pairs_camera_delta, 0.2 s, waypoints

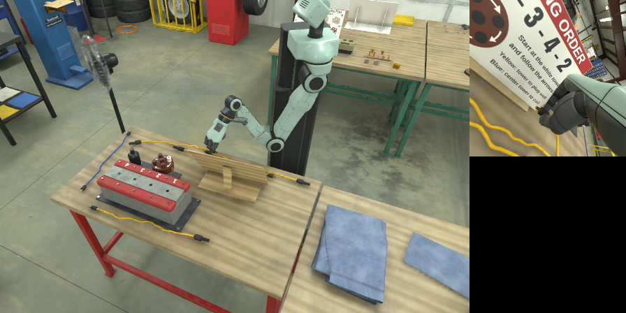R -114 -36 1641, -31 63 71, -43 57 -69, 2, tips 20 41 148, 21 71 150, 8 54 76, -13 52 67. Base. Camera 1186, -2 -74 -67

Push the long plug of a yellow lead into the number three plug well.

position x=+19 y=+36 z=+22 rotation rx=-0.1 ry=+1.8 rz=-4.2 grip=-2 thumb thumb_x=+2 thumb_y=+29 thumb_z=-11 index index_x=+5 index_y=-30 index_z=-14 middle middle_x=+0 middle_y=+0 middle_z=+0 ring ring_x=+0 ring_y=+0 ring_z=-1 | base forward=+0 left=+0 turn_left=+0.0
